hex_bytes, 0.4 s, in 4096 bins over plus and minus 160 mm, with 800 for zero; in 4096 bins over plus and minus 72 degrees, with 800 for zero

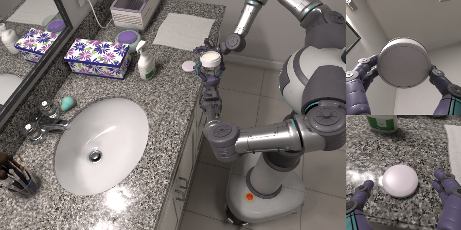R 45 758 778, -84 53 13, 9 -9 99, 70, tips 0 -41 96, 8 40 97, -8 40 97. L 77 580 581, -7 -96 26, 98 -2 17, 53, tips 0 33 96, 8 -31 97, -8 -31 97. Camera 803, -5 83 56, 100 6 0

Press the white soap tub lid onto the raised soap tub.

7C17E389F8008008001A88007F180180081980180082C8018008008008008008008B4800800800800800800800800800
